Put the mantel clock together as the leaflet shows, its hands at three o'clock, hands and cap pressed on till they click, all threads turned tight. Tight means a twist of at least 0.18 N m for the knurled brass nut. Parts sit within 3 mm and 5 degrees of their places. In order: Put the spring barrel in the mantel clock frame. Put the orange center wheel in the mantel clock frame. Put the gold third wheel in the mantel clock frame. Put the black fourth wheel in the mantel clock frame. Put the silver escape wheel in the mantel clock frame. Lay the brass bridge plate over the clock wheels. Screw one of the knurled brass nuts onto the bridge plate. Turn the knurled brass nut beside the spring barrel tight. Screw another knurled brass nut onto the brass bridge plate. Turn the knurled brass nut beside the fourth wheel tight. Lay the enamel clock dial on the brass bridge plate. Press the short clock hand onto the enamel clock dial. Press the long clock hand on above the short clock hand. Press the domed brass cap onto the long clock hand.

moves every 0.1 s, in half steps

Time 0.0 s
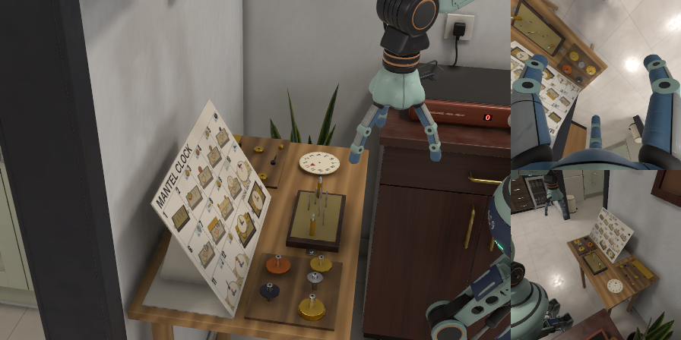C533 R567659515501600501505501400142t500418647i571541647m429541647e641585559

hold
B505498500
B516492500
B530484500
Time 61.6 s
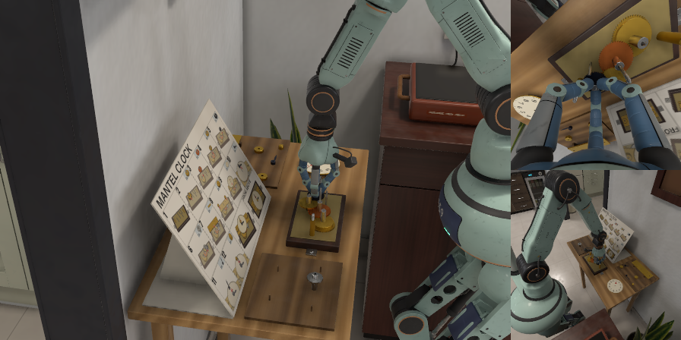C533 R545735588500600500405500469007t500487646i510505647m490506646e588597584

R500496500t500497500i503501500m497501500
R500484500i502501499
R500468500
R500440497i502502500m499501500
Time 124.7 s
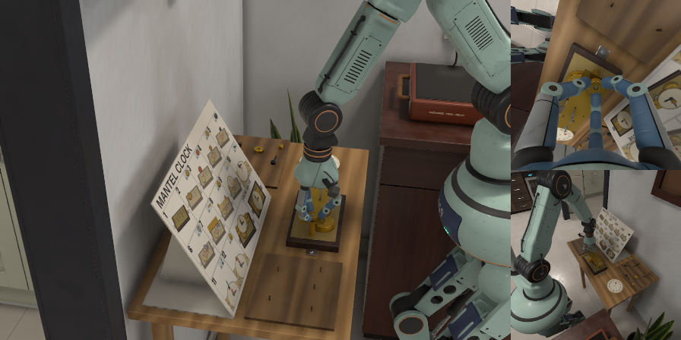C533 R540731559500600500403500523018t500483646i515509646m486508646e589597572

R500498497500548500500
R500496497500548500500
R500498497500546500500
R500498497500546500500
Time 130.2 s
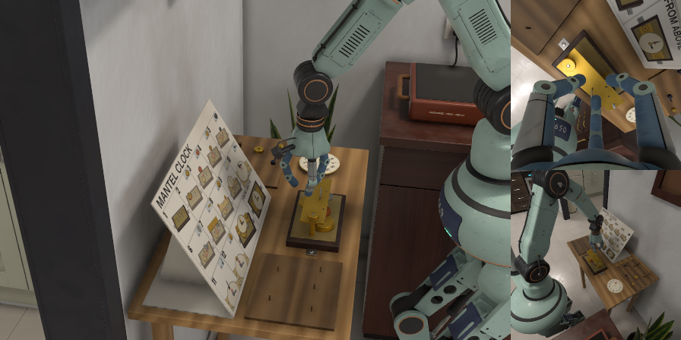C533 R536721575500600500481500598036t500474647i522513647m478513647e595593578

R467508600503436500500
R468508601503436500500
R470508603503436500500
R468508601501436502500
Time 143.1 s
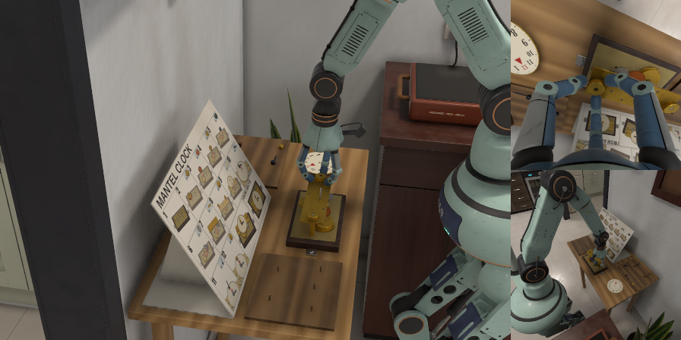C533 R548731595500600500473500404031t500477646i521512647m480512647e593594587

R500500500501384502500
R500500500500382500500
R500500500502382499500t500504500i496498500m505497500
R498500501503380500500
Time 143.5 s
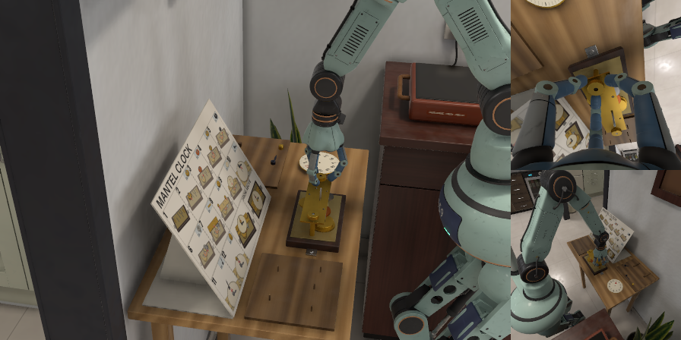C533 R548731596500600500558500419030t500477646i520511647m480511647e593594587

R500500500501390502500t500504500i496498500
R500500500500432500500t500504500i495498500m505497500
R500500500500484500500t500504500i499500500m501500500
R500500500500546500500t500502499i496497498m505498498
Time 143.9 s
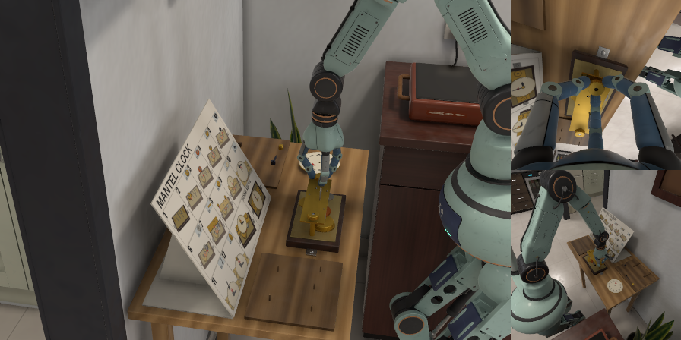C533 R548731595500600500590500457022t500481647i517510647m483509648e593594587

R500500500500594500500t500507496i490493494m512494493
R500500500498614501500t500511494i484491491m517490490
R500500500498618501500t500512494i483492491m516489490
R501498502499618498500
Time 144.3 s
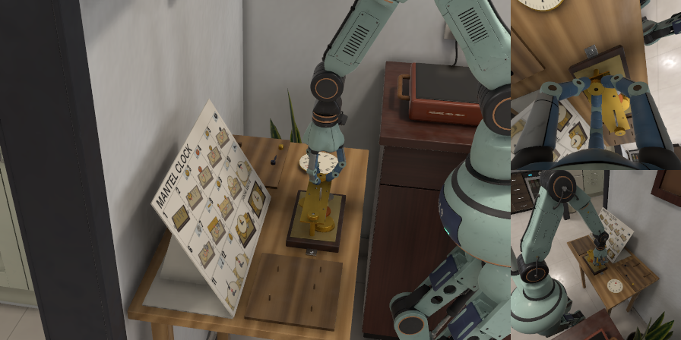C533 R548731595499600500533500406019t500483646i516508646m486510646e593594587

R500498500499618498500t500511495i483493492
R500498500498620501500m515489491
R500498500498620501500i484494492
R500498500499620498500
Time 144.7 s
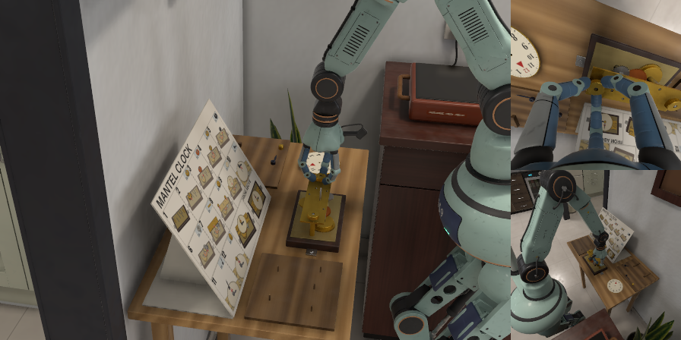C533 R548731596499600500448500415019t500483646i516508646m485509646e593594587

R500498500499620498500
R500498500498618501500
R500498500498616501500
R500498500499618498500m514489491
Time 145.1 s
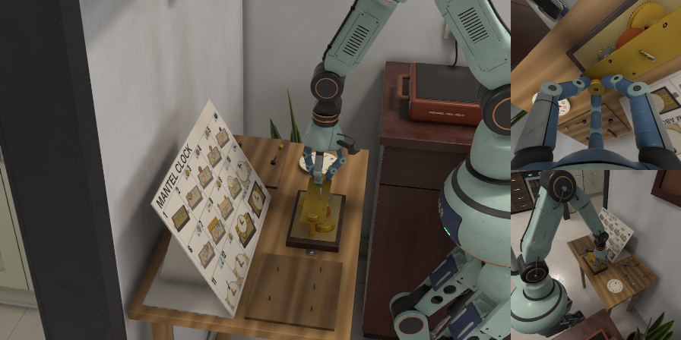C533 R548731596500600500401500487019t500483646i516508646m485509646e593594587

R500498500499620498500
R500498500500618500500
R500498500498620501500
R500498500498618501500
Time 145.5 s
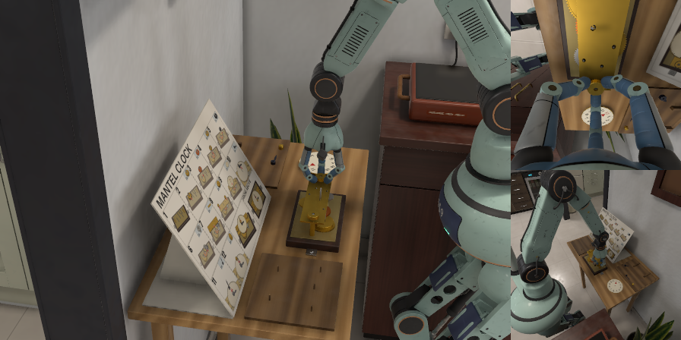C533 R548731595500600500428500569019t500482646i515508646m485508646e593594587

R498498501500618500500
R500498500500620500500
R500498500498620501500
R500498500498618501500
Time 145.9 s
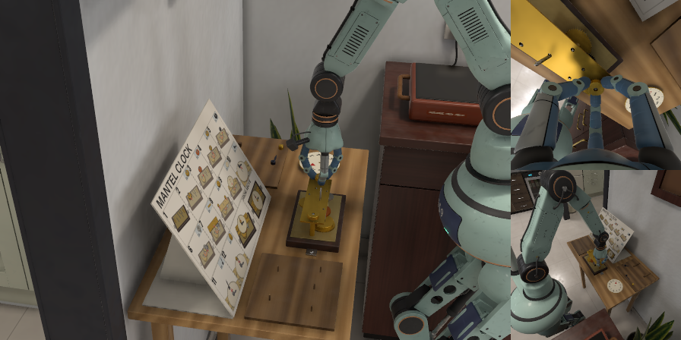C533 R548731596500600500509500600019t500482646i515508646m485508646e593594587

R500498500499618498500
R500498500499620498500
R498498501500618500500t500509496i488495494m511492494
R500498500500618500500t500503499i496498498m504497498
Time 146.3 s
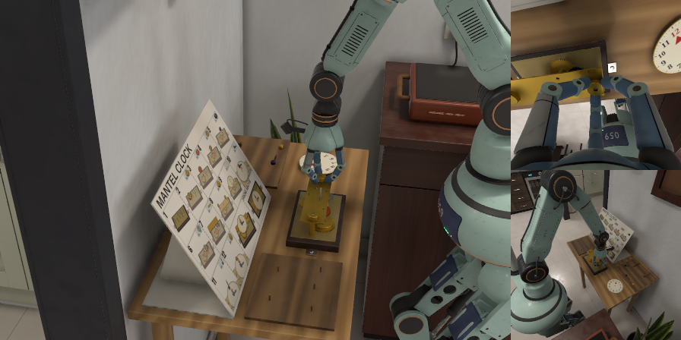C533 R548731596500600500583500556019t500482646i515509646m484508646e593594587

R500498500500608500500t500499500i501500500m499500500
R500498500500568500500t500497500i503501500m498501500
R500498500500526500500t500496500i503502500m497502500
hold
